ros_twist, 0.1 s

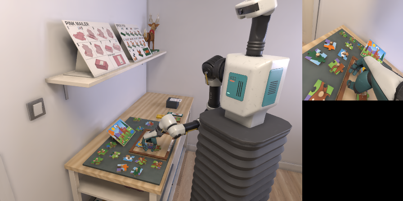R 297 -338 72, 1 0 -100, 63 -77 0, 21, tips 15 29 124, 24 65 125, 6 65 125, -9 40 65, -21 39 60. Base. Camera 764 480 742, -47 -81 -36, -87 50 1

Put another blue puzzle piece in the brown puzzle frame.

twist: {linear: {x: 0.164, y: 0.107, z: -0.006}, angular: {x: 0.01, y: 0.00, z: 1.60}}
gripper: {position: 0.021}
thumb: {thumb_x: 0.000, thumb_y: 0.000, thumb_z: 0.000}
index: {index_x: 0.000, index_y: 0.000, index_z: 0.000}
middle: {middle_x: 0.000, middle_y: 0.000, middle_z: 0.000}
ring: {ring_x: 0.000, ring_y: 0.000, ring_z: 0.000}
little: {little_x: 0.000, little_y: 0.000, little_z: 0.000}
cmd_vel: {linear: {x: 0.000, y: 0.000}, angular: {z: 0.00}}
